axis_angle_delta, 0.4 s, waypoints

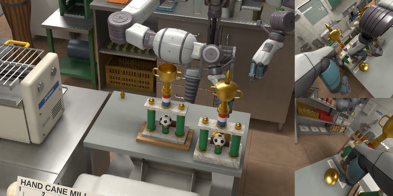R 648 148 136, 0 -1 -100, 86 51 0, 15, tips 21 33 153, 23 83 155, 9 54 93. L 577 271 285, 0 0 -100, -94 34 0, 28, tips 24 -24 134, 25 -92 135, 9 -54 93. Base. Camera 2157 236 1273, -78 -22 -58, -27 96 0

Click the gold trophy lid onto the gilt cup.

right position: 0.3 1.0 -5.2; rotation: 0.57 -0.75 -0.34 0.3; gripper: 1.9; thumb: 0.0 -0.2 0.0; index: 0.0 0.2 0.0; middle: 0.0 0.0 0.1
left position: 0.0 0.0 0.0; thumb: 0.0 0.0 0.0; index: 0.0 0.0 0.0; middle: 0.0 0.1 0.0
base: 0.0 0.0 0.0
